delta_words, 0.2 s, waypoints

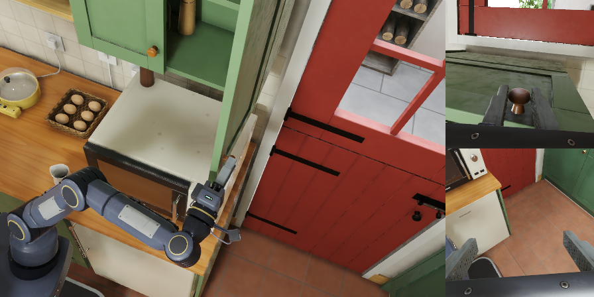R -319 973 -61, 61 64 47, 61 -1 -79, 110. L 116 810 497, 45 -23 86, 9 97 22, 29. Camera 2327, 10 83 55, 99 -12 0

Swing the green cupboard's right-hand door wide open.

R right 0 tipaway 0 L right 15 up 6 tipaway 2 tipright 1 close 28
